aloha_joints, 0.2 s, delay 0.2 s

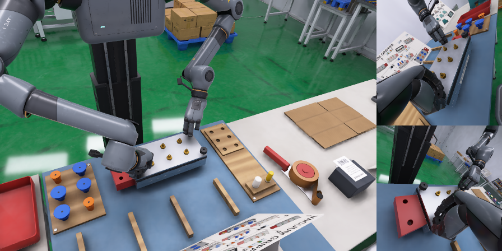R joints 51 47 -79 96 103 -59 -83, 421 -81 103, 0 -1 -100, -61 79 -1, 19, tips 17 28 123, 25 63 125, 6 64 125, -13 41 57. L joints -16 67 -52 128 -5 -31 41, 306 175 102, 1 1 -100, -79 62 0, 19, tips 15 -29 123, 25 -64 124, 6 -64 125, -13 -41 58. Torso joints 859. Base. Camera 937 -230 821, -62 39 -68, 46 88 9
[-0.284, 1.178, -0.908, 2.239, -0.082, -0.537, 0.722, 0.19, 0.015, -0.029, 0.123, 0.025, -0.064, 0.124, 0.006, -0.064, 0.125, -0.013, -0.041, 0.058, 0.889, 0.827, -1.376, 1.677, 1.802, -1.024, -1.447, 0.20, 0.017, 0.028, 0.123, 0.025, 0.063, 0.125, 0.006, 0.064, 0.125, -0.013, 0.041, 0.057, 0.859, 0.000, 0.000, 0.000]

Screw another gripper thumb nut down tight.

[0.249, 1.404, -1.280, 2.273, 0.785, -0.344, -0.196, 0.04, 0.019, -0.048, 0.117, 0.024, -0.058, 0.122, 0.006, -0.054, 0.121, -0.013, -0.042, 0.056, 0.806, 0.995, -1.439, 1.900, 1.486, -0.582, -0.741, 0.04, 0.019, 0.048, 0.117, 0.024, 0.052, 0.122, 0.006, 0.054, 0.121, -0.013, 0.042, 0.057, 0.858, 0.000, 0.000, 0.000]
